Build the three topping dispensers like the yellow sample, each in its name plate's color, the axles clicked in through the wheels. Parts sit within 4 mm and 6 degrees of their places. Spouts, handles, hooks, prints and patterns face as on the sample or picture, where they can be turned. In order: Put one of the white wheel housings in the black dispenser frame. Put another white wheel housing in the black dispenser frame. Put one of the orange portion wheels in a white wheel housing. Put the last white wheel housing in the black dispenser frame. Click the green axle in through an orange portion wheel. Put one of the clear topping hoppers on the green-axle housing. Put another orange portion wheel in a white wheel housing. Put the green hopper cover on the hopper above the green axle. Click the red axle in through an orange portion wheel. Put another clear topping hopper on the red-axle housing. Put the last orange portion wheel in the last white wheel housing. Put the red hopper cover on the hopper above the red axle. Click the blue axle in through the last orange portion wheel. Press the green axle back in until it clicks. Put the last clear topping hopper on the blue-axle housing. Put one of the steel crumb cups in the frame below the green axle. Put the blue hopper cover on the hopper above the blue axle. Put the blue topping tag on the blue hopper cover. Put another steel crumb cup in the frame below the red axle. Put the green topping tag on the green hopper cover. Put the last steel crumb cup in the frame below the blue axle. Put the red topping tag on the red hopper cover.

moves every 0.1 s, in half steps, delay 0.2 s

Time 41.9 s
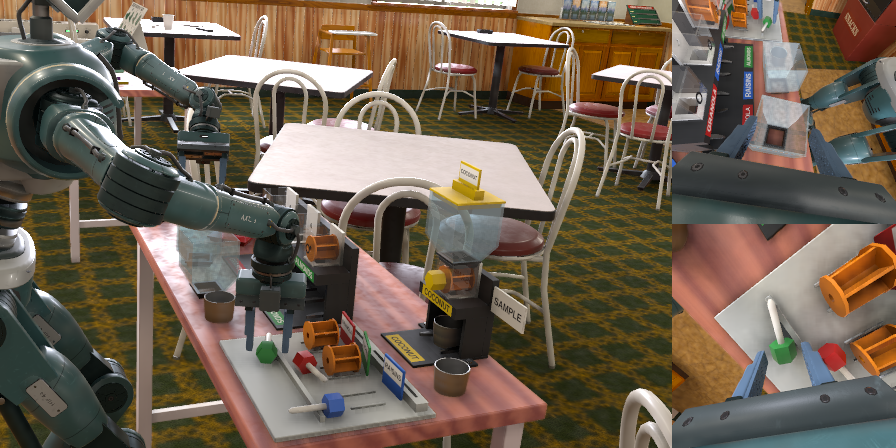C519 R484663560500600501600500503047e445578503 L439627674509571430401500488072e372568750

hold
hold
R500500500500500500463
hold
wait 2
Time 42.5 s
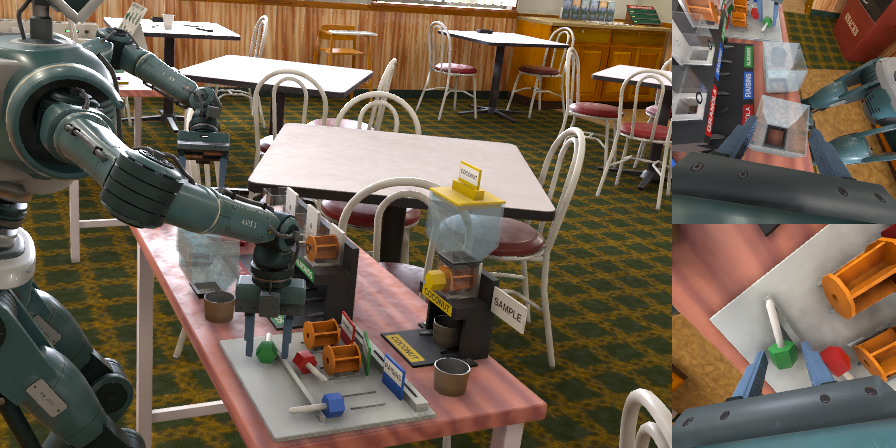C519 R484664561500600501600500503041e445578503 L439627674509571430401500488072e372568750

hold
hold
R498488499
R498466499
R489446507500508500500
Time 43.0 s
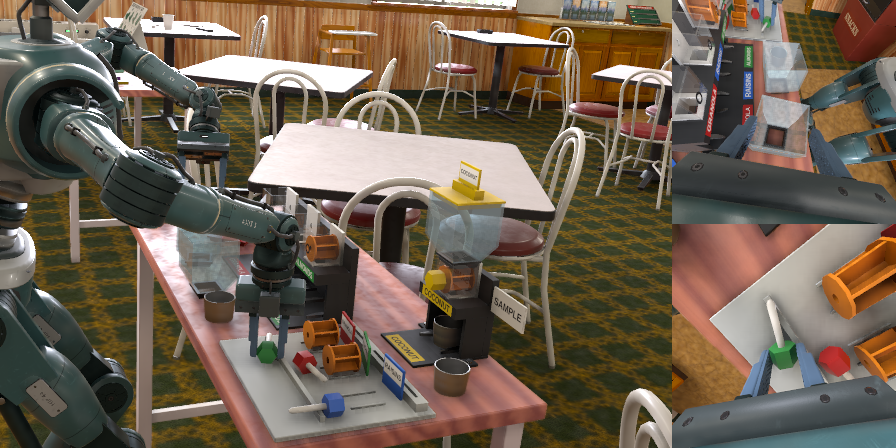C519 R484664561500600501600500503034e445578503 L439627674509571430401500488072e372568750

R471438519500522500500
R458440529500532500500
R454448534500538500500
R459458538500540500500
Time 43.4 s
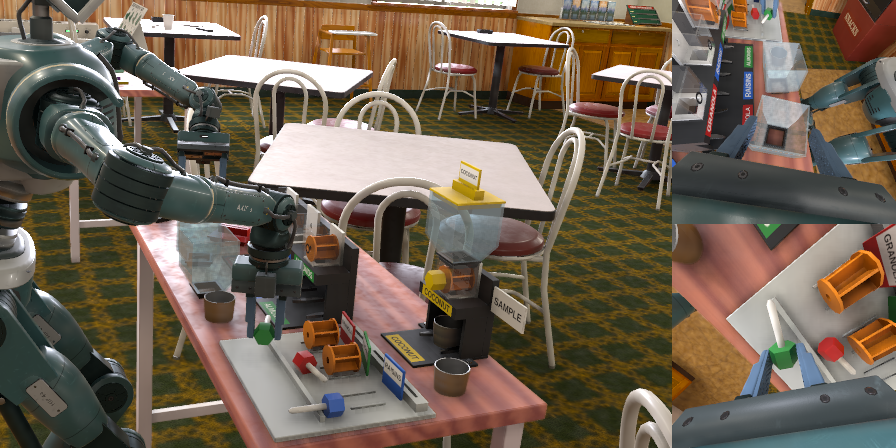C519 R480652563500600501600500493034e441577501 L439627674509571430401500488072e372568750

R468468543499538502500
R479472548499538502500e535494521
R488478553500540500500e544492528
R496482555500540500500e548492533
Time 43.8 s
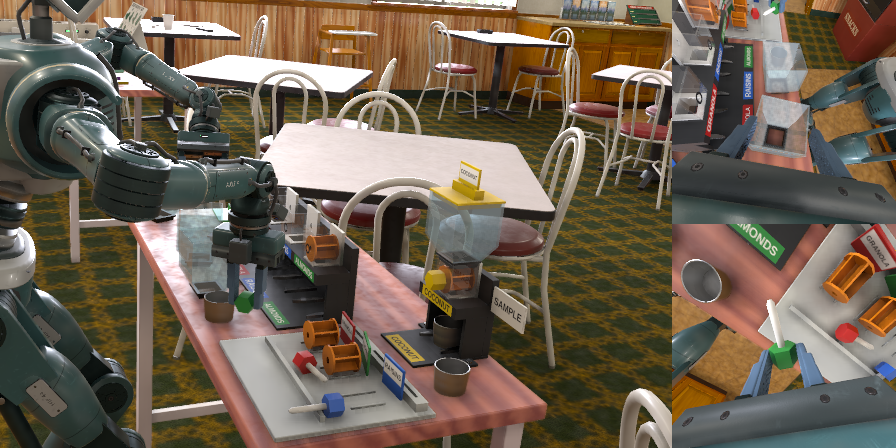C519 R472644571500600500594501466034e445576503 L439627674509571430401500488072e372568750

R502484557500538500500
R507486561502538501500
R512490562502540501500
R514490563500540500500
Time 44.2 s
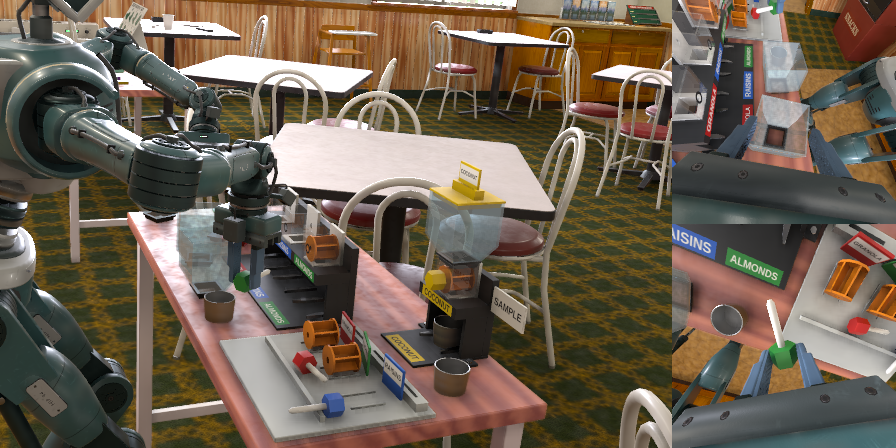C519 R472640584499600500578501438034e456575512 L439627674509571430401500488072e372568750

R516490563500540500500
R516490563501538498500
R517492562501538498500e539492558 Le500498500
R515494555502534501500e531488551
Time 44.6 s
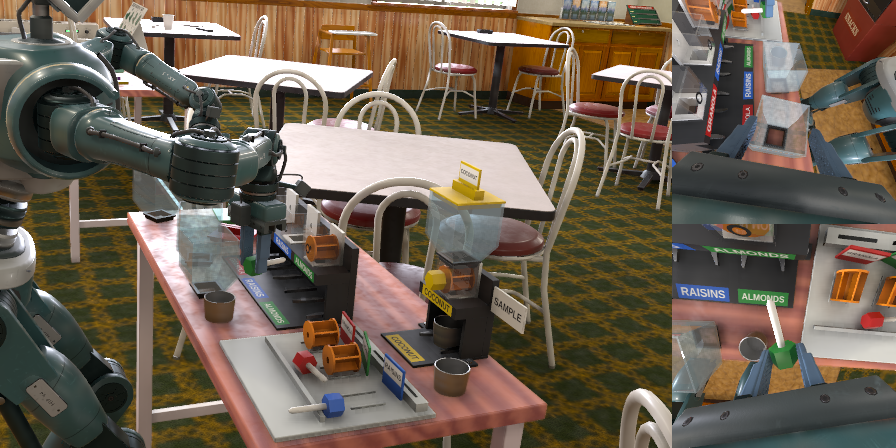C519 R475638598499600500557501418034e466574523 L439627674509571430401500488072e372568750

R512494543502526501500e522494538
R506496527500516500500
hold
R499500502
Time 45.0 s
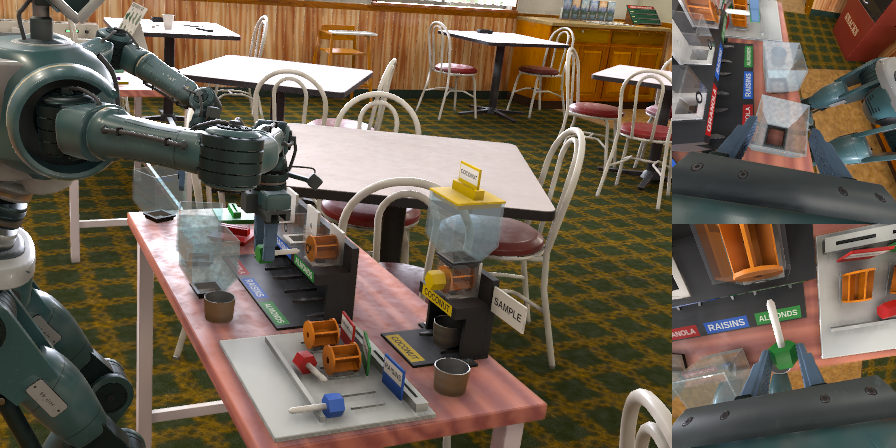C519 R478637607499600500540501409034e471573532 L439627674509571430401500488072e372568750

R500500500
hold
R504500501 L501504498500500500537
R511500505499500502500 L502510494
R517502507 L502514492
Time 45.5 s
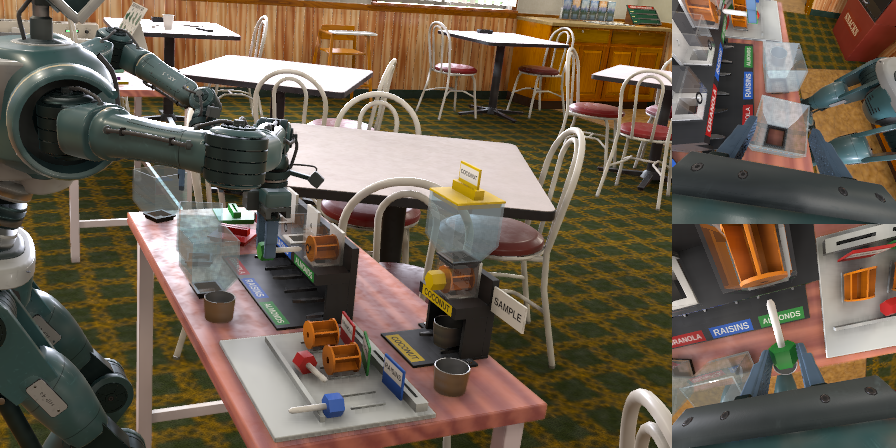C519 R478637607499600500540501408034e471573533 L439627674509571430401500488072e372568750

R517502507 L500516492
R517500507 L500518492
R519500508 L500518492
R522500509 L503524490
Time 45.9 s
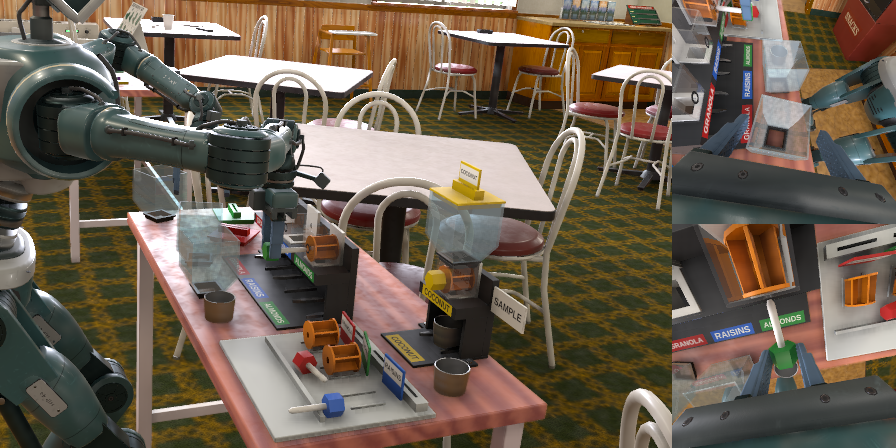C519 R481637608498600500540501408034e472573535 L439630673509571430401500488104e374569749

R526500512 L503530489
R522500511 L503540484
R511500505 L502548480502500501500
L502548480
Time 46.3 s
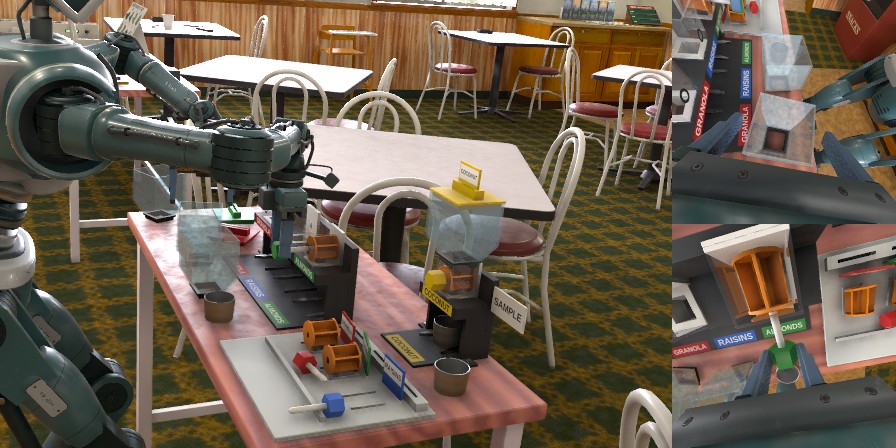C519 R486637611498600500540501408034e473574537 L440637670509570430401500488109e377572749

L503542482
L501530490
L500514494
hold
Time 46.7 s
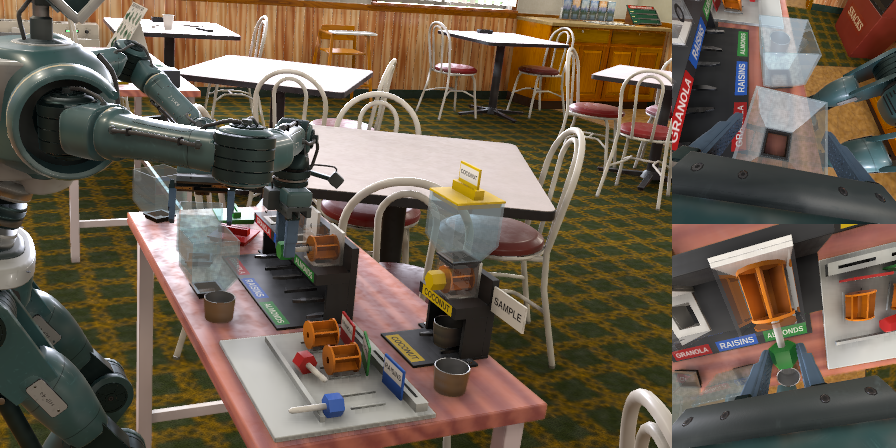C519 R486637611498600500540501408034e474574537 L440646666508571430401500488109e382576747

hold
hold
R513500506
R524500509
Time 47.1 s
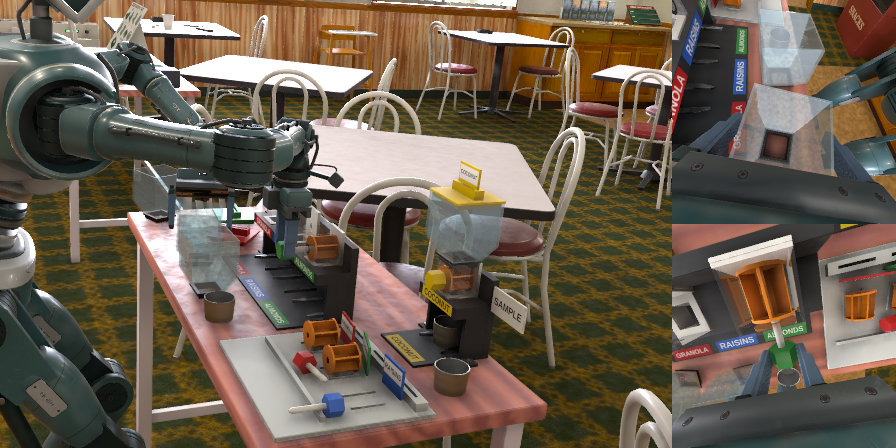C519 R486637611498600500540501408034e474574537 L440646666509571430401500488109e383576747

R531500514
R533500516
R535500517
R535500515
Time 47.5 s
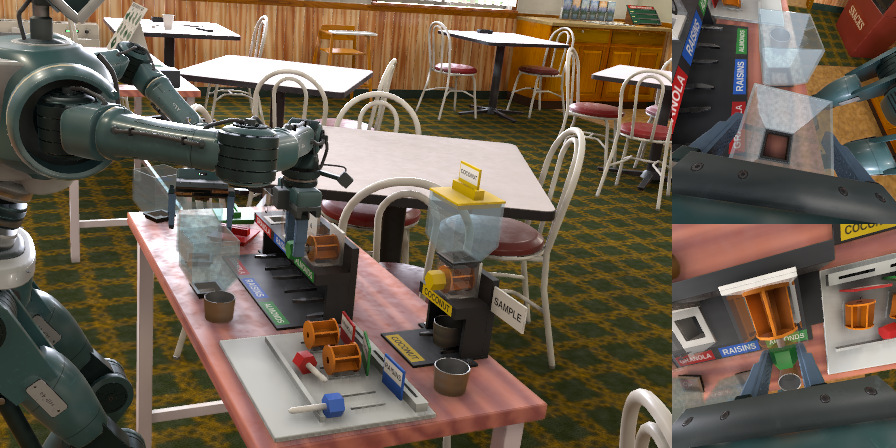C519 R493637614498600500540501408034e475574541 L440646666509571430401500488109e383576747

R539500516
R543502517e505494518
R532502512
R506506502499500502500 B500500500
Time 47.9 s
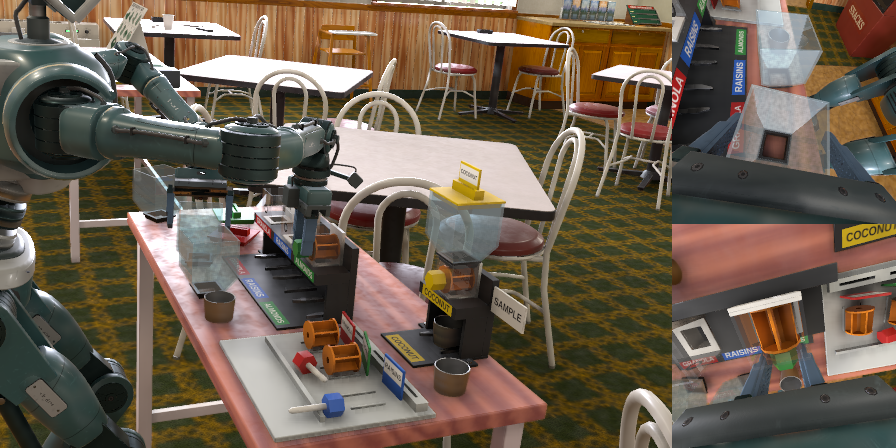C519 R494637614495600498540500408034e476574544 L439646665509571430401501488109e383575747

hold
hold
hold
hold
